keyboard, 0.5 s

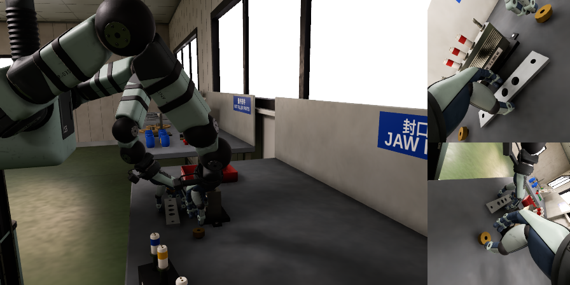R -48 318 730, 1 100 1, -39 -1 92, 34, tips 13 16 105, 20 63 106, 6 63 105, -8 34 55. L -134 357 891, 1 100 2, -98 2 -17, 49, tips 13 -8 105, 20 -70 106, 5 -70 105, -8 -34 55. Base. Camera 1231, 0 18 98, 100 3 0

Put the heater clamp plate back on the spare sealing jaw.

L> f2 x3 thumb 0 -3 0 index 0 3 0 middle 1 3 0
